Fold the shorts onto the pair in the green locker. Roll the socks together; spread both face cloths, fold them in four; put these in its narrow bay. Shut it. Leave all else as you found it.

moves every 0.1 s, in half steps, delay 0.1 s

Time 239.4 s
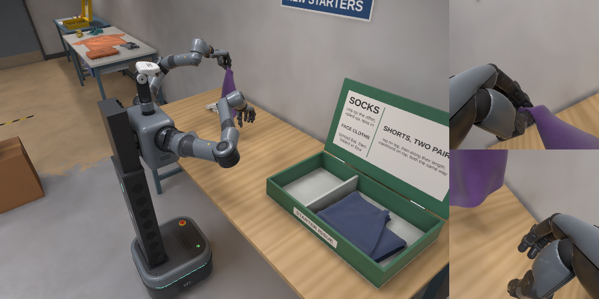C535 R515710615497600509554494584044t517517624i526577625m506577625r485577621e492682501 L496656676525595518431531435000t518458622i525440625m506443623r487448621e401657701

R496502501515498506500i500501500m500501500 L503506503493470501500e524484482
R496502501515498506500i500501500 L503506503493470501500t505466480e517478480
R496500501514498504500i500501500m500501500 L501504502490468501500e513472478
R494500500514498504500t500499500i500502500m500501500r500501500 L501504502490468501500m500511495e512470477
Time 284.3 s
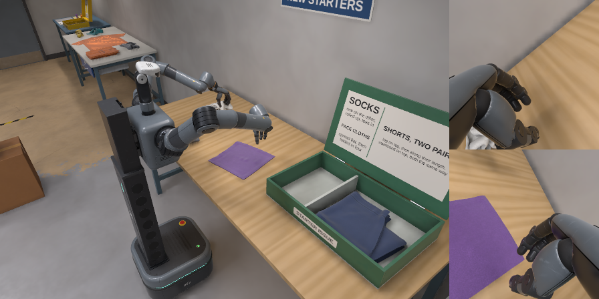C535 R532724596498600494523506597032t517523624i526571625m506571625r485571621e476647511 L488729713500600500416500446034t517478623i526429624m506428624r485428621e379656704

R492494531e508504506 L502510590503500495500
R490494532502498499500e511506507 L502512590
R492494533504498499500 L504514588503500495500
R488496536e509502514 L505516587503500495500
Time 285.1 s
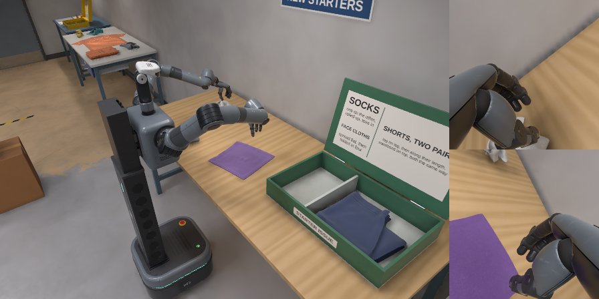C535 R526722613500600498521502598032t517523624i526571625m506571625r485571621e481647518 L491736751506600504416507446034t517478623i526429624m506428624r485428621e385663707

R467502567503494500500e515502537 L517532580
R461504575502494499500e517502545 L518540571
R460506576502494499500e526518541 L515546561
R457506573500494500500e542546528 L514548551
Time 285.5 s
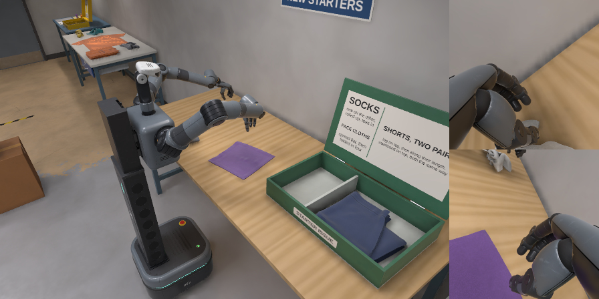C535 R518723628500600499516501599032t517523624i526571625m506571625r485571621e485649527 L494744767507600504416508446034t517478623i526429624m506428624r485428621e396671708

R461506562501494502500e551570517 L514544541
R477502541503498500500e539562506 L514540535
Re518534500 L510534528
L504520515
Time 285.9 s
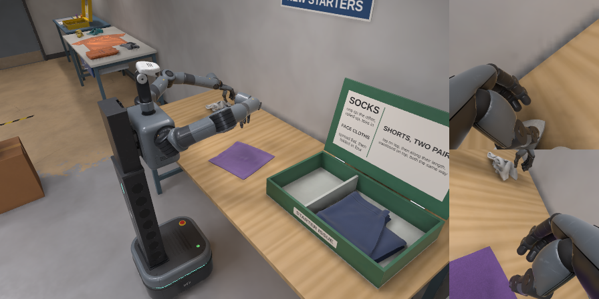C535 R513724638500600500514500599032t517523624i526571625m506571625r485571621e493660529 L497753774507600504416508446034t517478623i526429624m506428624r485428621e404681708

R497498500
L500498500
hold
hold
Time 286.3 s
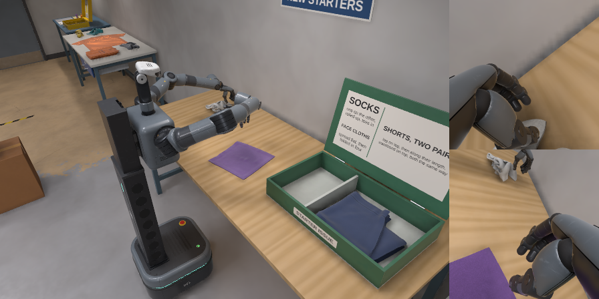C535 R513724638500600500514500599032t517523624i526571625m506571625r485571621e493660529 L497754775508600504416509446034t517478623i526429624m506428624r485428621e405682707

hold
hold
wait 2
L498506507
L499514514
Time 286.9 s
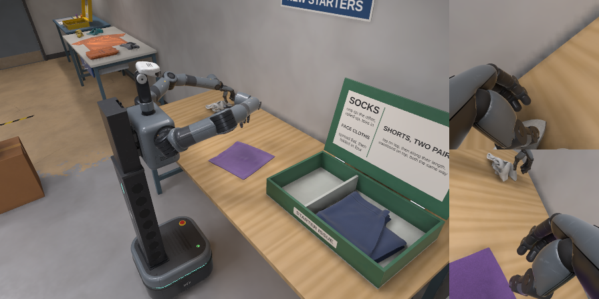C535 R513724638500600500514500599032t517523624i526571625m506571625r485571621e493660529 L497754776508600505416509446034t517478623i526429624m506428624r485428621e405683707

L498526520
L497534521
L496540517
L499540511
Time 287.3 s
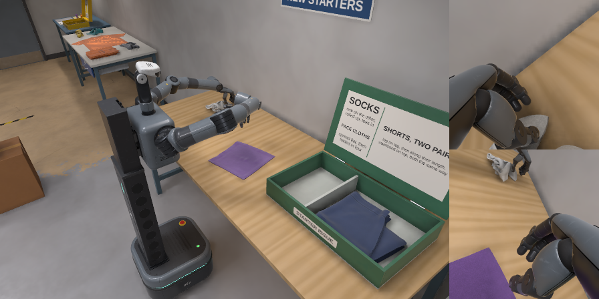C535 R513724638500600500514500599032t517523624i526571625m506571625r485571621e493660529 L496761780508600504416509446034t517478623i526429624m506428624r485428621e409691706

L501532504
L500520500
L500512500
L500508500
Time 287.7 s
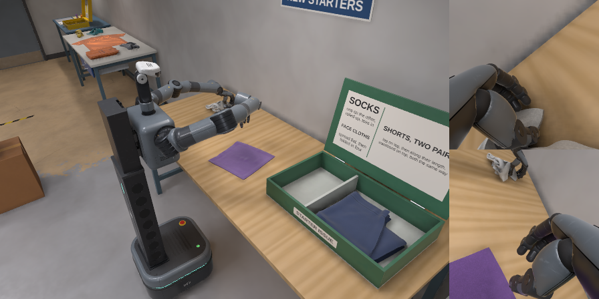C535 R513724638500600500514500599032t517523624i526571625m506571625r485571621e493660529 L496767780508600504416509446034t517478623i526429624m506428624r485428621e412696705

hold
hold
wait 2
L500502500
L500504500
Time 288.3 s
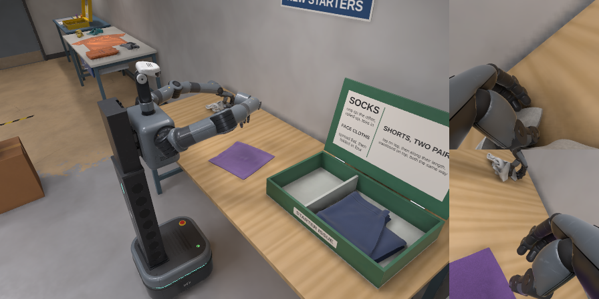C535 R513724638500600500514500599032t517523624i526571625m506571625r485571621e493660529 L496767780508600505416509446034t517478623i526429624m506428624r485428621e412696705

L500506500501502502500
L500504500
L500504500500500500500
L500504500
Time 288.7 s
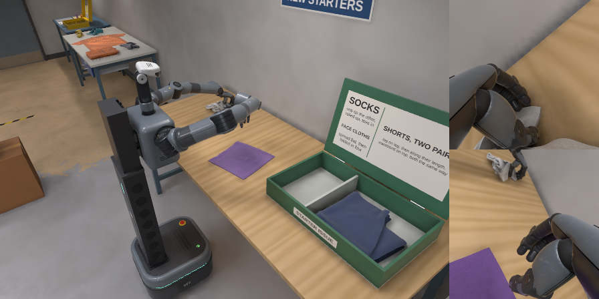C535 R513724638500600500514500599032t517523624i526571625m506571625r485571621e493660529 L496768780507600505416509446034t517478623i526429624m506428624r485428621e413697704

L500504500
L502504499i500499500r500504500
L502504499t501489498i500505499m500503499r500505500
L500504500t502478495i499511498m500506499
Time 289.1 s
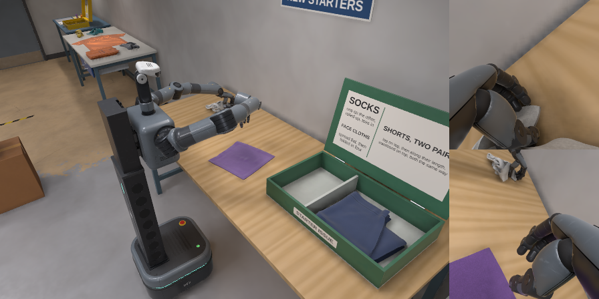C535 R513724638500600500514500599032t517523624i526571625m506571625r485571621e493660529 L497769780507600505416509446032t517476623i526429624m506428624r485431621e413698704

Lt503471491i499515497m500508498
L500502503t502480493i499511497m500507498r500503500
L500502500t500495499i500505499m500505499r500505500
L500504500t499503502i500502500m500502501r500505500
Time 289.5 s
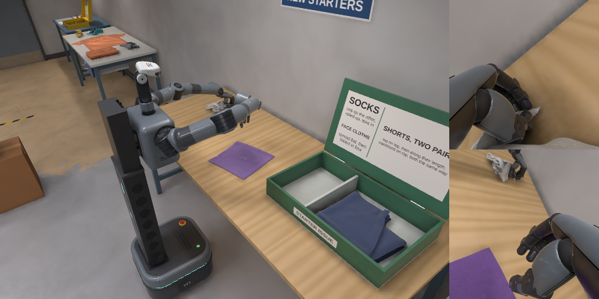C535 R513724638500600500514500599032t517523624i526571625m506571625r485571621e493660529 L497770781507600505416509446002t519456618i525439622m506436622r486435621e414699703

Lt499506503i500500501m500501501r500504500
Lt499506503r500504500
L499504498t499506503m500500501
L499506498t499506502i500499501
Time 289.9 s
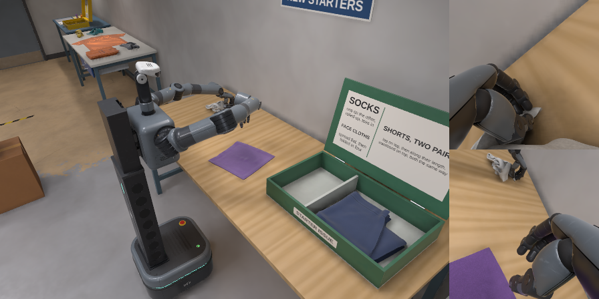C535 R513724638500600500514500599032t517523624i526571625m506571625r485571621e493660529 L497770781508600505416509446006t518460621i525439623m506437623r486440621e414699703

Lr500502500
Lt500506502i500499501r500501500
Lt500508502i500498501m500498501r500497500
Lt500510502i500496500m500497500r499493500
Lt499511502i500496500m500496501r499493500
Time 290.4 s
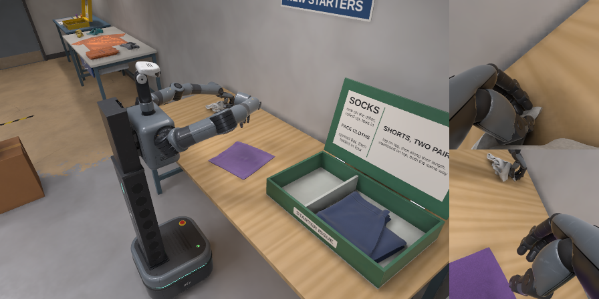C535 R513724638500600500514500599032t517523624i526571625m506571625r485571621e493660529 L497769781508600505416509446011t517464622i525436625m506436624r486438621e414699703

Lt499511502
L499508498t499511502m500498501
Lt500503501i500501500m500501500r500504500
L497508500t501495499i500505499m500503499r501506500
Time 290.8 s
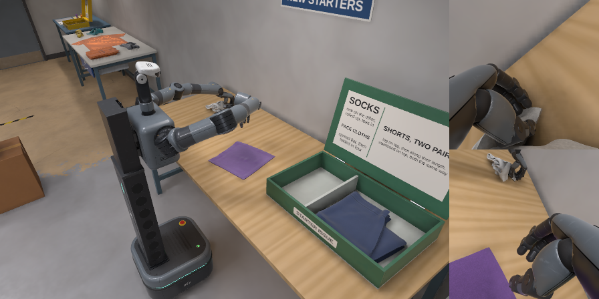C535 R513724638500600500514500599032t517523624i526571625m506571625r485571621e493660529 L497769780508600505416509446019t517468622i525434625m506434625r486434621e414699703

Lt501487497i499508498m500505498
L500506500t502484495i499509497m500505498
Lt503478491i499512496m500507498
Lt503479490i499513495m500507498r500501500
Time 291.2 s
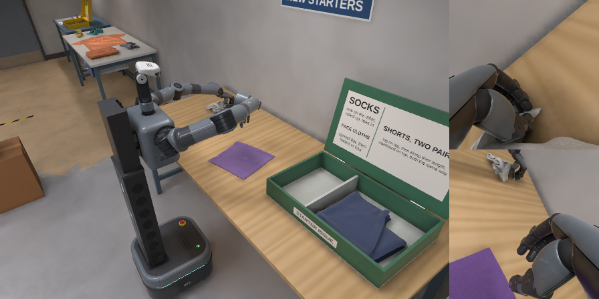C535 R513724638500600500514500599032t517523624i526571625m506571625r485571621e493660529 L497770781507600505416509446002t518458620i525441623m506439623r486440621e414699703

L500502500t503481491r500502500
L500504500t502483492i499512496
Lt502486494i499511497m500505499r500502500
Lt501489496i499509497r500502500
L500506500t501492497i499507498m500504499r500502500
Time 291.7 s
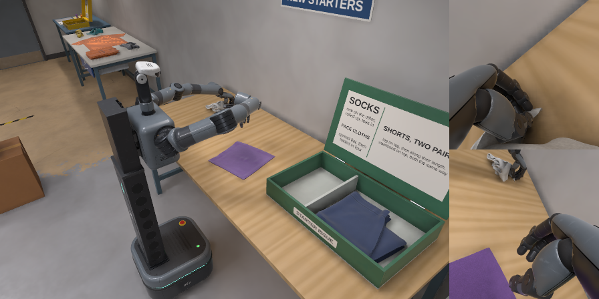C535 R513724638500600500514500599032t517523624i526571625m506571625r485571621e493660529 L497770781508600505416509446001t518458620i525441624m506440623r486442621e414699703

Lt500495499i500505499m500503500r500502500
Lt501489496i499509497m500504499
L499506498t502484493i499512496m500506498
Lt504474486i499518492m500509496r500501500
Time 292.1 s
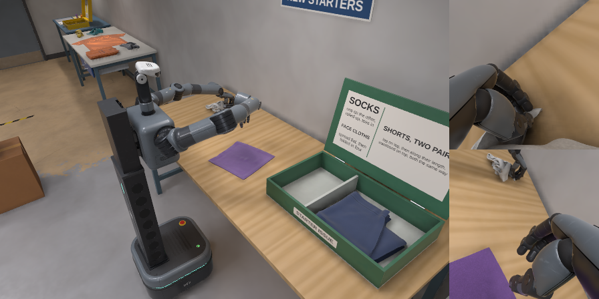C535 R513724638500600500514500599032t517523624i526571625m506571625r485571621e493660529 L497770781508600505416509446001t518458621i525441624m506440624r487444621e414699703

Lt505470483i498520491m500511495
Li498521491
Lt505470482
Lt505469482i498522490m500512495r500501500
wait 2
Li498523490r500501500
hold
Lt505469482
Lr500501500
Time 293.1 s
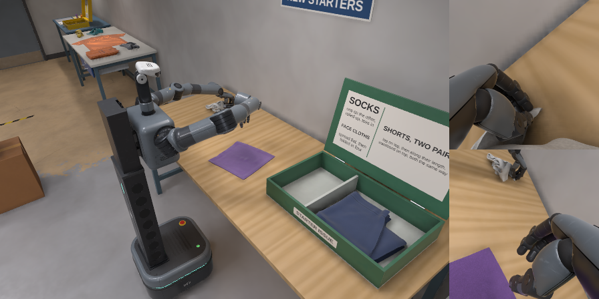C535 R513724638500600500514500599032t517523624i526571625m506571625r485571621e493660529 L497770781508600505416509446000t518457621i525441624m506441624r487445621e414699703

L500498497m500512495
L500486497
L505474488
L511466473498502501500t505468481m500512495
